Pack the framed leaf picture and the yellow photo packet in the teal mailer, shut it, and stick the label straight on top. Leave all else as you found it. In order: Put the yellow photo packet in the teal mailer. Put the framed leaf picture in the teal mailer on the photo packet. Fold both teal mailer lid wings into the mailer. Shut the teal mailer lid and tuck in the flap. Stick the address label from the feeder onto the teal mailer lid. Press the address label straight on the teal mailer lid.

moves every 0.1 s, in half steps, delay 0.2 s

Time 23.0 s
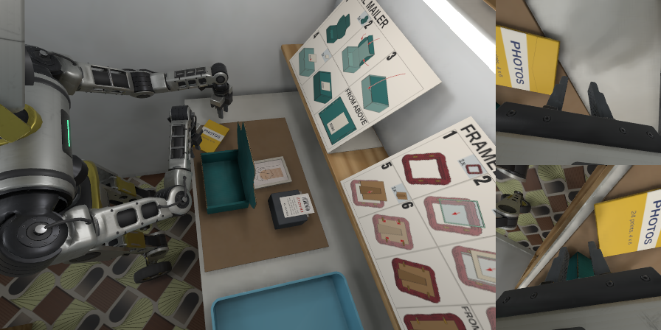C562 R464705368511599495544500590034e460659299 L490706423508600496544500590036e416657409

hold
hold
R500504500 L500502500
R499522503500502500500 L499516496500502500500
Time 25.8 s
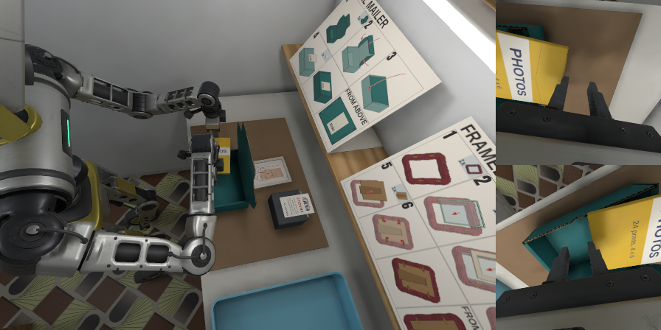C562 R487692331512599497497503600032e480648263 L485691383509600504495497600033e416668393

R536498456507482500500 L515502415492488498500
R526500470507486500500 L516504431492492498500
R516502484 L514504447494496499500
R506500501 L509502463494500499500
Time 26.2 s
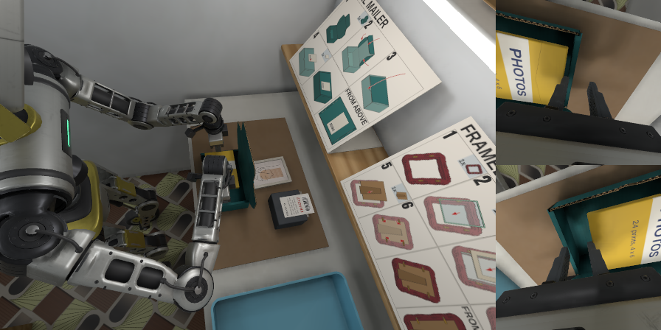C562 R497693316512599499484503599032e480644247 L488692368508600505482497598033e419669382

R496498512506496501500
hold
hold
R497516517 L508516480
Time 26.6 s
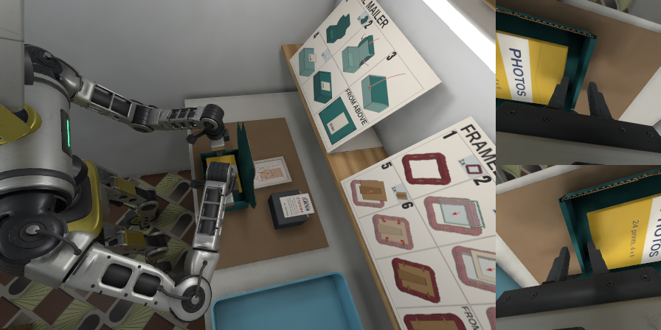C562 R499693313512599499482503598032e479643243 L489693364508600505480497598033e421668379

R502536518 L511538480
R500550517 L508550480
R495552518 L505554482
R492552517 L504554481
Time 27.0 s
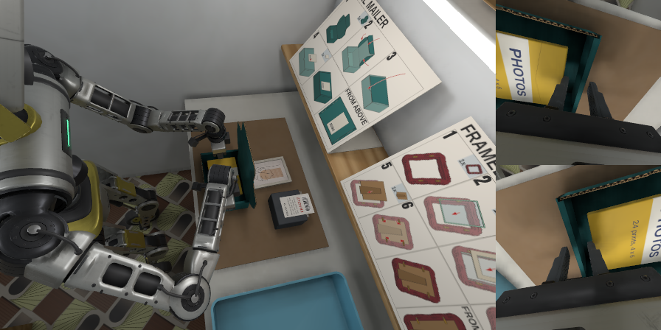C562 R500699313512599499482503598032e478645243 L490699364508600505480497598033e420669379

R494546519 L504548481
R494534519 L504536481
R492522517 L503524483
R493510512 L502510489
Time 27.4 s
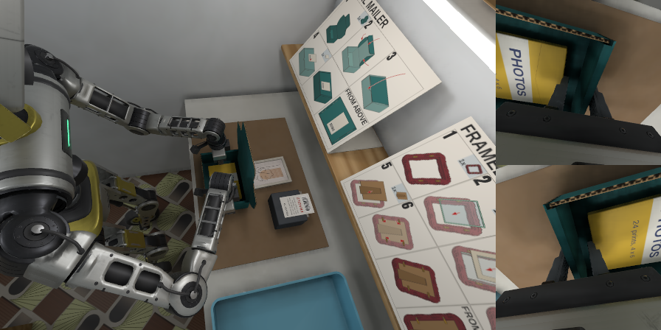C562 R500710313512599499482504598032e476649244 L490710364508600505480497598033e417671378

R496500505 L501502494
R499496498 L500498500
R501490494 L499492506
R499470496 L499470506
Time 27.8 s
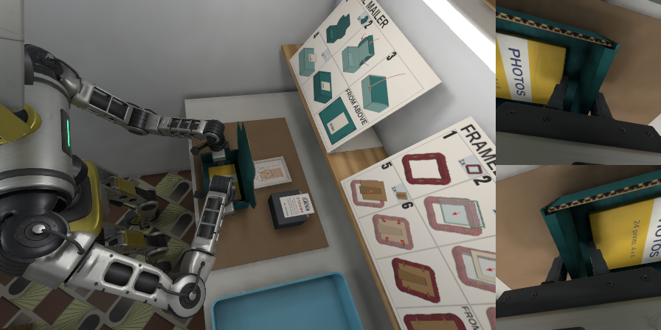C562 R500712312512599500481502598034e475650243 L490712364508600504481498598035e416672378

R501446497e512476489 L499446506
R502422499e518466490 L499422503
R496410498501500497500 L498410501501500497500
R484420494503500483500 L486422500504500481500
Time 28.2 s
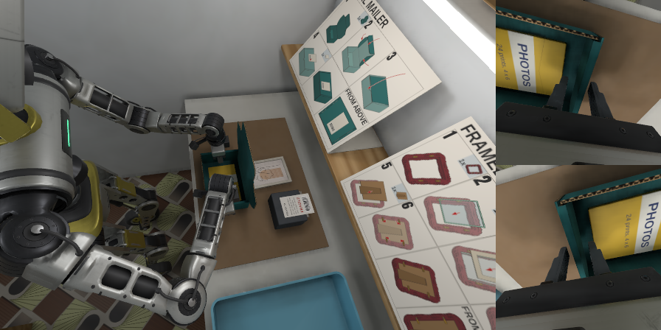C562 R500701311512599502481500598034e477645240 L489701366509600502481500598036e418670380

R476442490507500471500 L472442502506500467500
R474462491507500471500 L470462501507500468500
R480480492504500478500 L478478500506500477500
R492492496502500489500 L490492500503500486500
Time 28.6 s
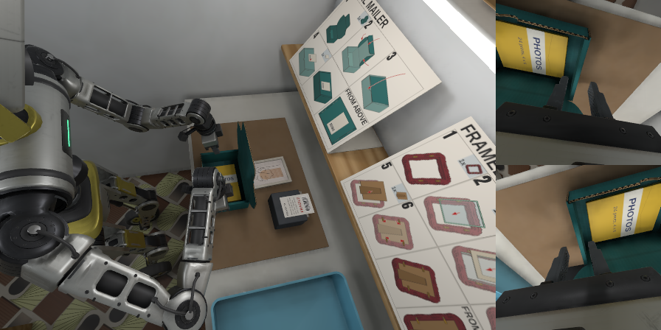C562 R496688310526596506481500598034e477642236 L485688366526597505481500598036e414672382

R497498499
hold
hold
hold
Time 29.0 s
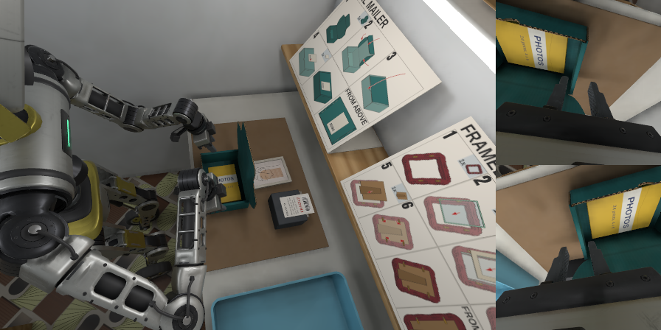C562 R494686309533594507481500598034e476642234 L483686366534594506481500598036e409675384

L512498518500512500506
L526496538501524497521
L537496557498538494500
L544494569498548494516
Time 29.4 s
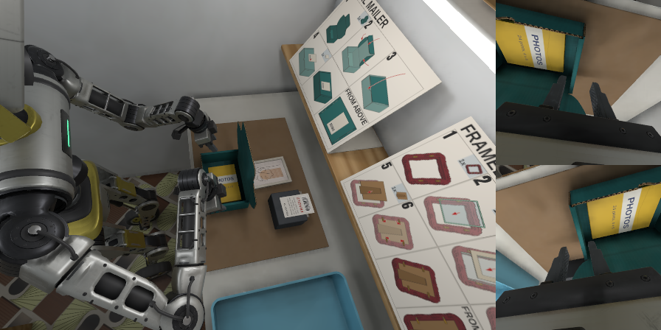C562 R494686309533594507481500598034e476642234 L485686368534594505487500599055e409675385

L551492579498552494500
L552490580497556492516
L551490582497556492500
L551490582497556492515
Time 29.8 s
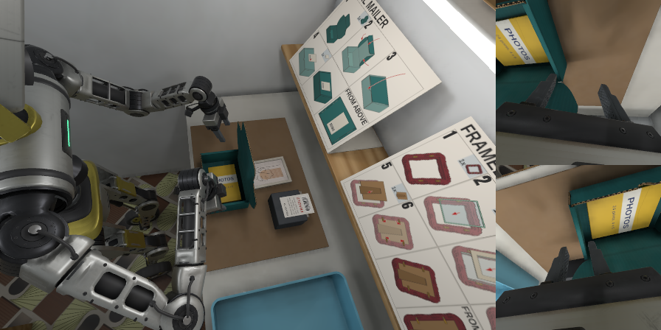C562 R494686309533594507481500598034e476642234 L496685383537592490523501597087e411669397

L548490578497554492500
L545492573500550493507
L534494557501538494500
L523496537499526496500
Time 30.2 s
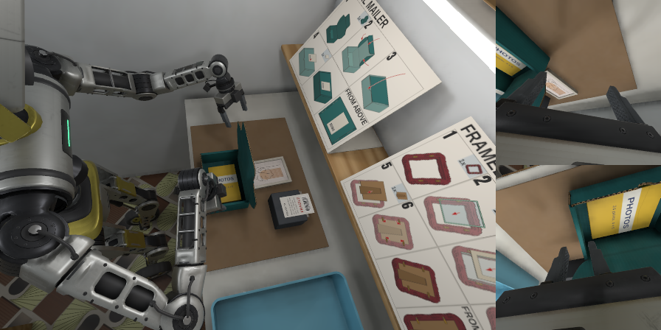C562 R494687309533594507481500598034e476642234 L507683401534590472561501580110e418657406

L512500518501514497500
L505500507
hold
hold
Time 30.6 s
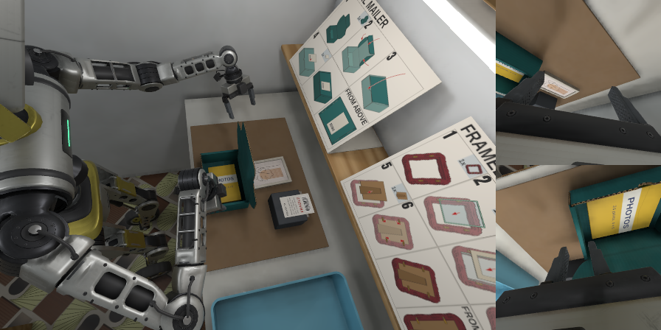C562 R494687309533594507481500598034e476642234 L511682408531589466573500568110e425647408

hold
L498502501 B500500499
R501500497 L497500502 B500500498
R499500496500502500500 L497500502 B500500496
R499500496 L495500503 B500500495
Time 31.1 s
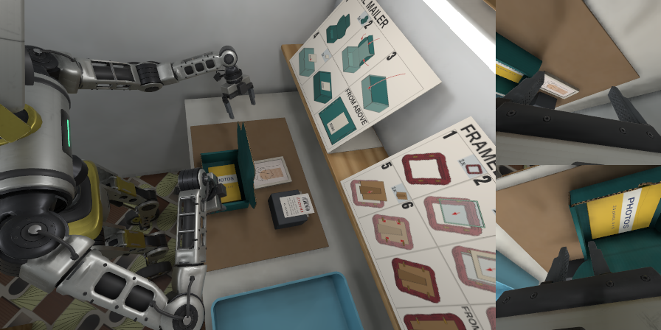C562 R494687309533594507481500598034e476642234 L511682408532589467573499568110e425648408

R499500496 L493500505 B501500494
R499500496 L491500508500498500500 B501500492
R501500494500502500500 L490500510500496500500 B501500491
L488500511 B502500490
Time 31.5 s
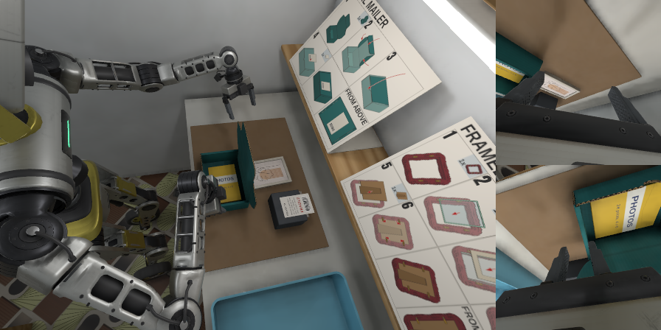C562 R494686307533594506483500599034e475642232 L512682407531589467574499567110e426648408

R499500496 L486500515500496500500 B502500488
R499500496 L484502516 B502500487
R499500496500502500500 L480500516500496500500 B502500486
R499500496 L477500520500494500500 B502500485
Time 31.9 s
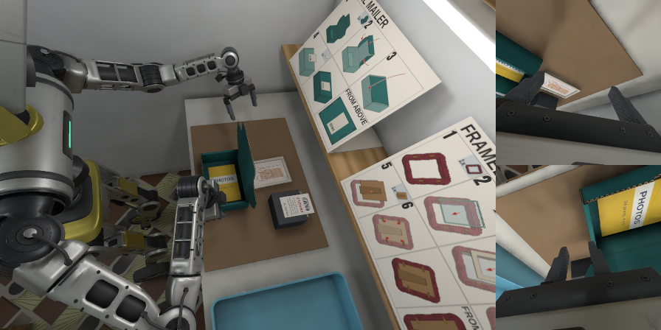C562 R495687303534594504487500599034e473641228 L513682406531589467574499567110e427650409

L477500523500494500500 B502500483
R499500496 L475500524500494500500 B503500482
R499500496 L475500527500494500500 B503500482
R501500497500502500500 L471502529498494501500 B503500481
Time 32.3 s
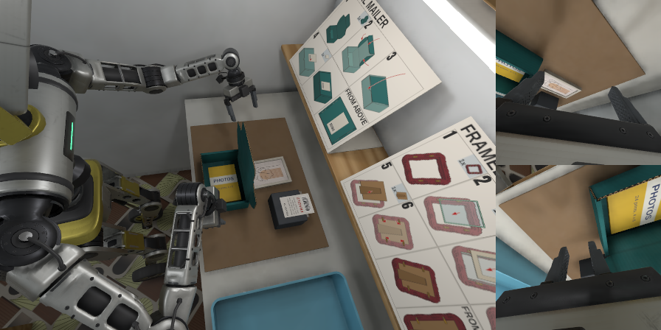C562 R495687297534594503493500600034e469641224 L513682404531589466575499566110e428652410

R501500497 L470500530498494501500 B503500480
R499500496 L468500531500492500500 B503500479
R499500496 L468500531500492500500 B503500478
L466500533500492500500 B503500477
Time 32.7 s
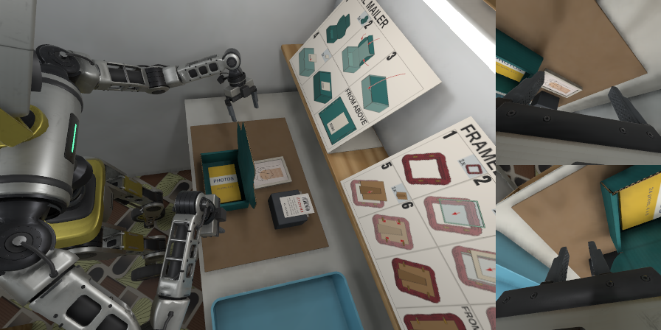C562 R495687289534594500500500600034e464641217 L514682404530589466576500566110e429655413

R499500498500502500500 L465500534501492502500 B503500477
L464500536501492502500 B503500477
R501500497 L463500538500492500500 B504500476
L464500539500490500500 B504500476
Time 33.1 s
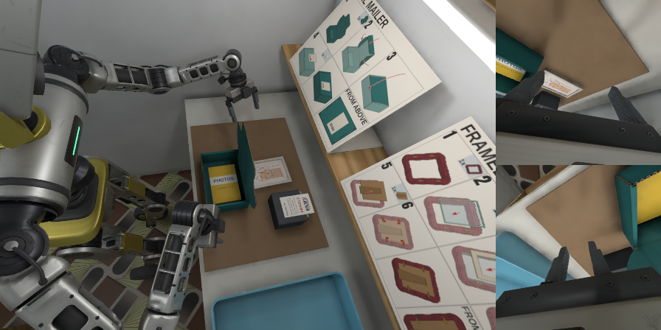C562 R494687281534594497508500600034e458641212 L515682403530589466576499565110e430656415

L464500539500490500500 B504500476
L461500539500492500500 B503500475
R499500498 L461502539500492500500 B503500475
L461500539498490501500 B503500476
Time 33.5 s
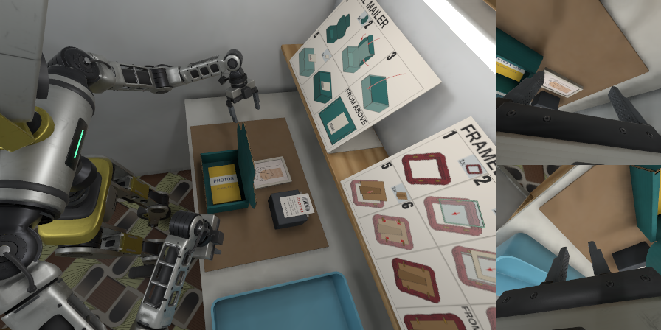C562 R494687274534594495514500599034e453641208 L515682402530589466576499565110e431657416

L460500541498490501500 B504499476
L460500541500490500500 B504499476
R500500500 L464500539500490500500 B504500476
L464500539500492500500 B503500476
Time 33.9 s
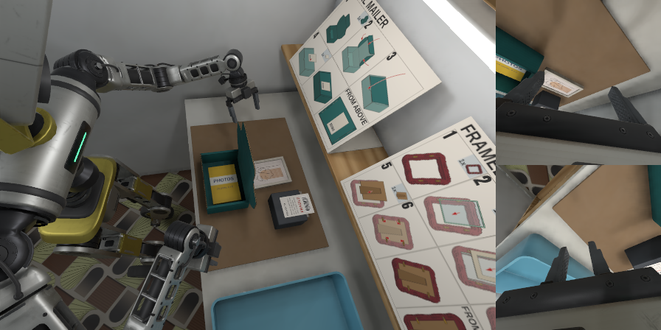C562 R492687265533594492523500597034e445641203 L515682402530589465576500565110e431658419

R499498503 L462500540500492500500 B503500476
R501500502 L462500540501490502500 B503500477
R502500503 L464502539501490502500 B503500478
L465502538500492500500 B503500479
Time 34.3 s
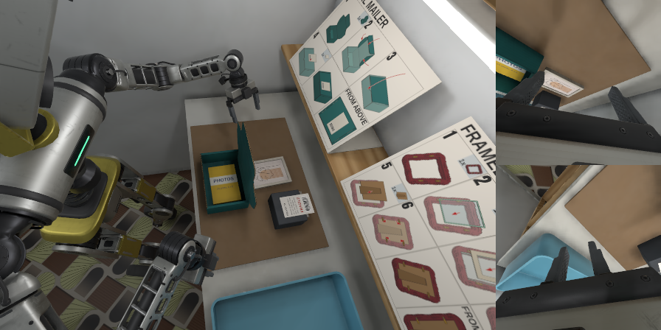C562 R490687259532594490529500596034e440641200 L515682402530589465576499564110e431658420

R501500502 L464500536500492500500 B503500480
R501500502500498500500 L466498535500492500500 B503500480
R502500503 L468500534500492500500 B503500481
L471502532500492500500 B503500482
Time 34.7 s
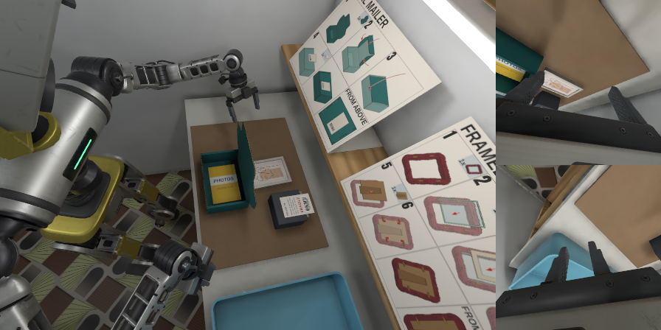C562 R487687253532594488536500593034e433641197 L515682403530589466576499565110e430657421

R501500502 L471502532500492500500 B503500483
R501500502 L471500529501494502500 B502500484
R502500503 L473500528501494502500 B502500486
R502500503500498500500 L475500527500494500500 B502500487
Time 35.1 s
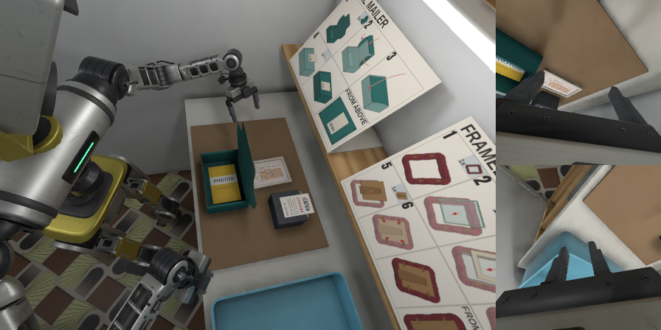C562 R486687248531594487539500592034e430641195 L515682403531589466576499565110e430658421

R502500503 L477500523498494501500 B502500488
R502500503 L480500521498494501500 B501500489
R502500503 L482500520500496500500 B501500490
R502500503500498500500 L484500518500496500500 B501500492
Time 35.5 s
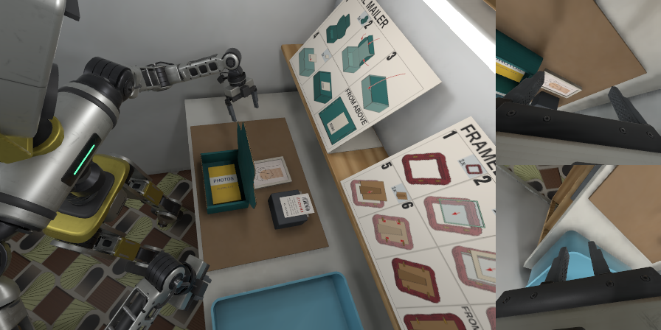C562 R485687245531594486542500591034e426642194 L514682404530589466575500566110e430658420

R503500505 L486500515500496500500 B501500493
R503500505 L487502513500496500500 B501500495
R502500503 L489502512 B501500496
R502500503500498500500 L491500508501498502500 B501500497
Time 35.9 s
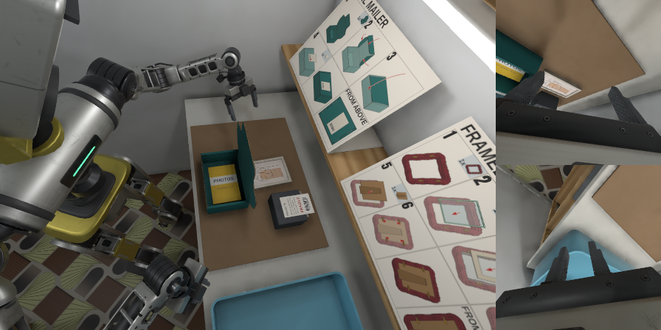C562 R484687244530594485544500590034e424642194 L513682405531589466575500566110e429659419

R502500503 L495498506
R502500503 L495500506500498500500
R502500503
R502500503 L497500502
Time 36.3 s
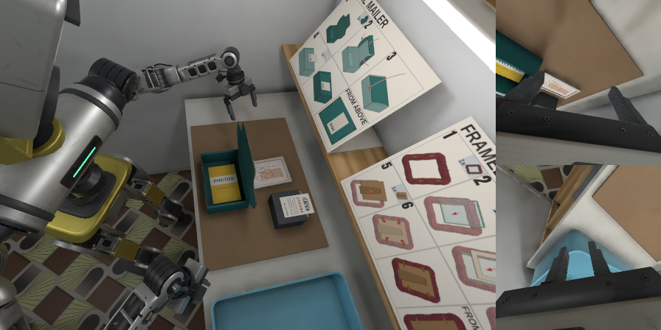C562 R484687243530594485544500590034e424642194 L513682406530589466574500567110e429659418

R501500502500498500500
R500500500
hold
hold
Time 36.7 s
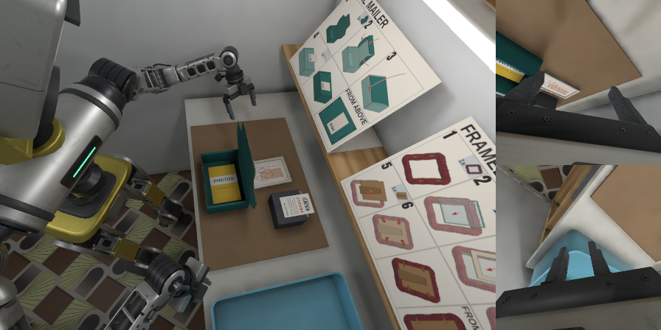C562 R485687244531594486543500590034e425642194 L512682407531589466574500567110e428659418

L517514489504508502500
L535530476508518504494
L555546463510528508500
L566554451513534508497
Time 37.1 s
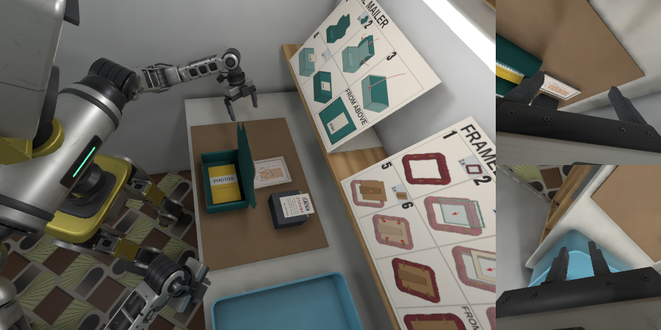C562 R484686244531594486543500590034e425642194 L514684405528590467577499564108e429659418

L566550441513530508500
L560540432512526507500
L545528438508520504500
L529518454504512502500
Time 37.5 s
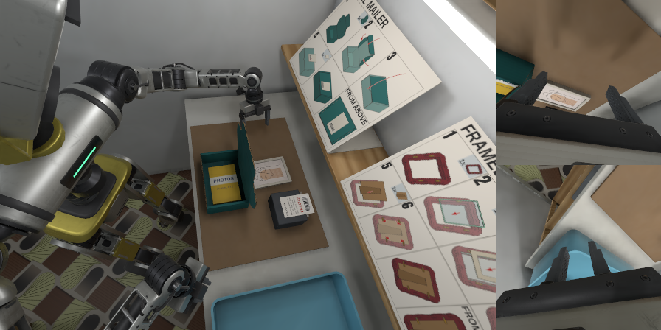C562 R485687244531594486543500590034e425642194 L528695393515594470589500545101e446655417

L515510475
L506504491502502499500
L501500497
hold
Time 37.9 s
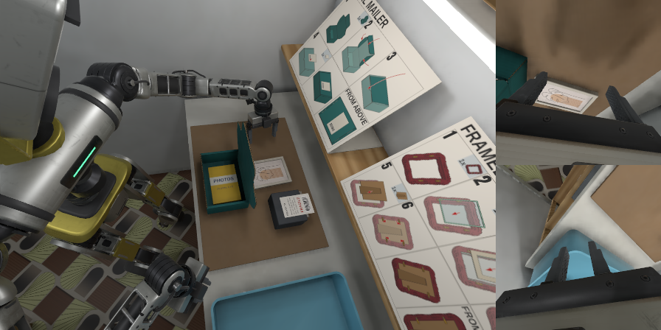C562 R485687244531594486543500590034e425642194 L533698385511595472592500538101e456656411

hold
Le499484513
Le500464529
Le502454535
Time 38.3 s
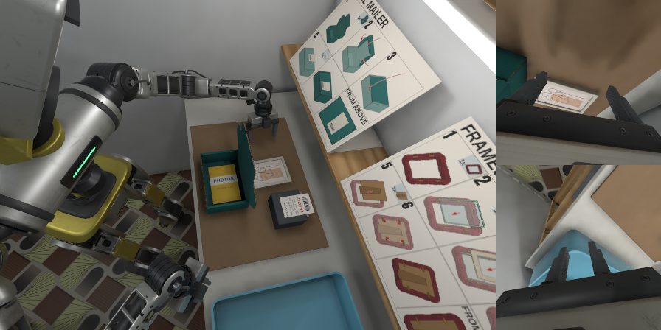C562 R485687244531594486543500590034e425642194 L533698385511595472593500538101e456656411

Le505452533
Le505452528
Le507452524
Le508454519
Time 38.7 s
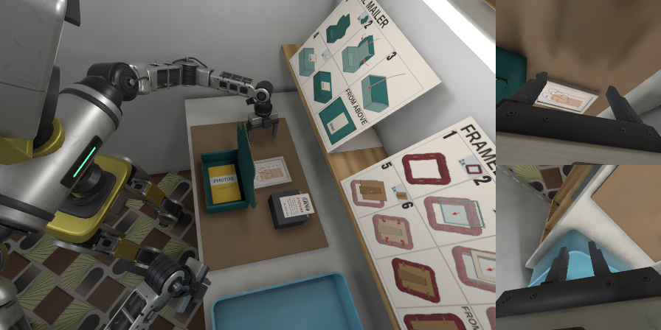C562 R485687244531594486543500590034e425642194 L533698385511596473593500538101e457647418

Le508456516
Le509458513
Le507464510
Le509468506
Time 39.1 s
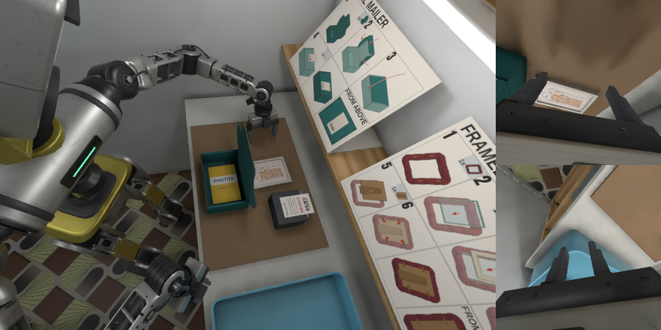C562 R485687244531594486543500590034e425642194 L533698385512595473593500538101e459635423

Le506472505
Le508472504
Le511472502
Le508476502
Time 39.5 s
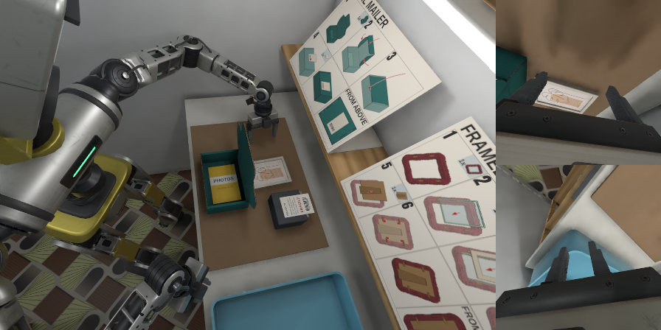C562 R485687244531594486543500590034e425642194 L533698385512595473593500538101e460630423

Le506480501
Le506478501
Le507478500
hold
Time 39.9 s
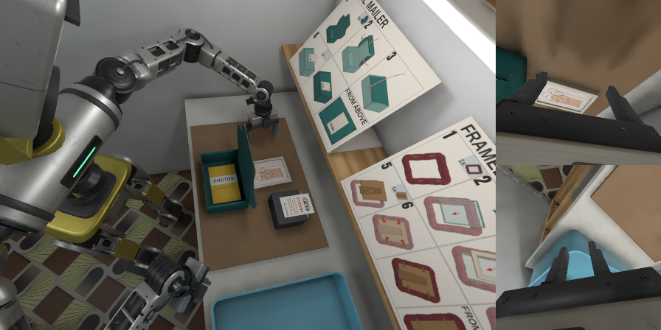C562 R485686244531594486543500590034e425642194 L533698385512595472593500538101e462625424

hold
hold
L506502481
L512506458
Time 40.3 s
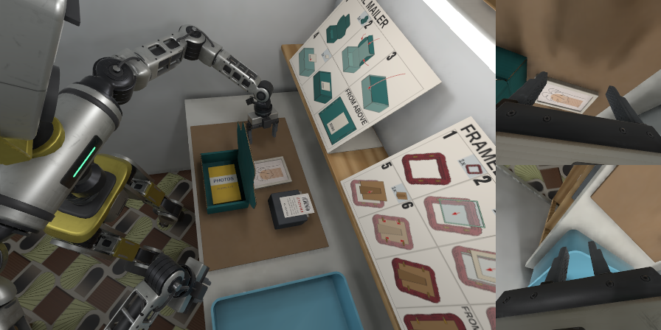C562 R485686244531594486543500590034e425642194 L533698385512595472593500538101e463622424

L519510432500502500500
L521512418501504502500
L522512412501504502500e548516457
L522512415500504500500
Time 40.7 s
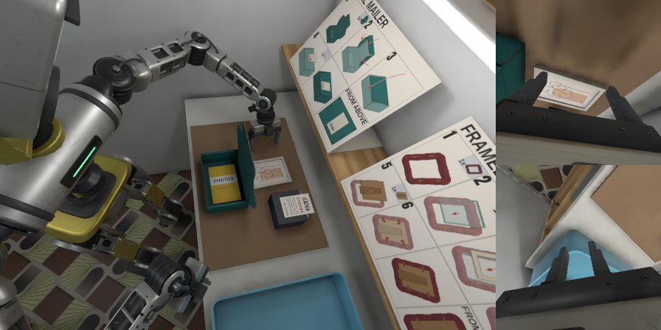C562 R485686244531594486543500590034e425642194 L536700371510596472593500536101e470626418

L520510433
L513508455502502499500
L506502477
L502500492
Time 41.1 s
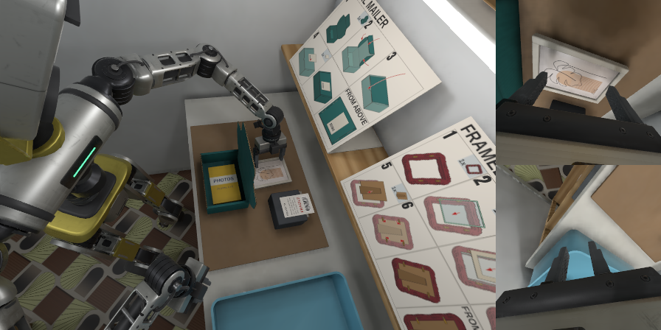C562 R485687244531594486543500590034e425642194 L540702358510596473594500535101e476628411

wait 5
L501500502
hold
hold
hold
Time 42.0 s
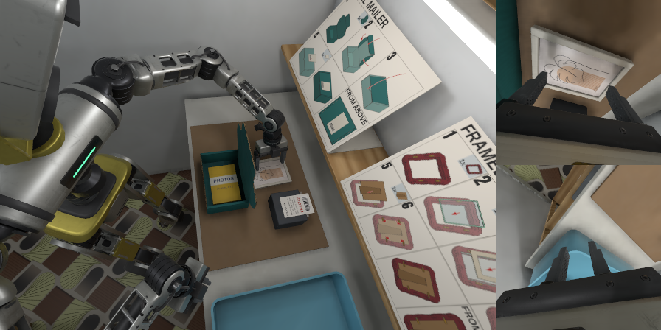C562 R485687244531594486543500590034e425642194 L540703356510596473594500534101e478629409

L502512499500498500500
L503532498498496501500
L503542498498496501500
L502542499499496498500
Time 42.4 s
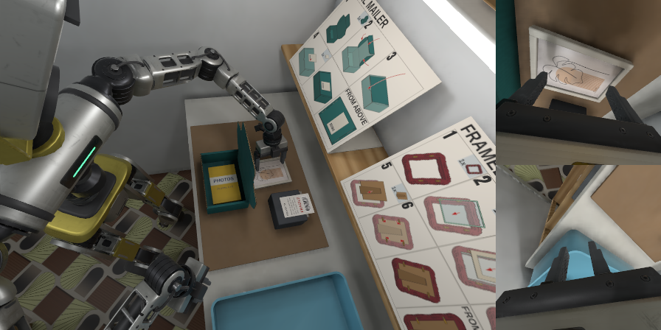C562 R484686244531594486543500590034e425642194 L541706356510596473594500535101e478630408

L502536499
L500536500
L498538511504498502500
L495536535507498503500
